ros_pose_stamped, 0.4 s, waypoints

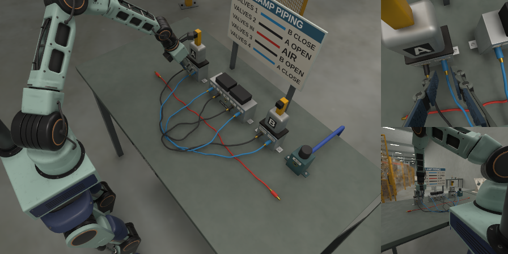R 657 194 99, 42 1 -91, 3 -100 0, 30. Base. Camera 79 -606 1008, 35 47 -81, 80 -59 0
pose: {position: {x: 0.6570, y: 0.1938, z: 0.0990}, orientation: {x: -0.976, y: -0.014, z: -0.217, w: 0.004}}
gripper: {position: 0.0295}
base: {forward: 0.0000, left: 0.0000, turn_left: 0.000}

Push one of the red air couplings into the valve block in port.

pose: {position: {x: 0.6308, y: 0.2098, z: 0.1199}, orientation: {x: -0.965, y: -0.150, z: -0.214, w: 0.030}}
base: {forward: 0.0002, left: 0.0000, turn_left: 0.000}
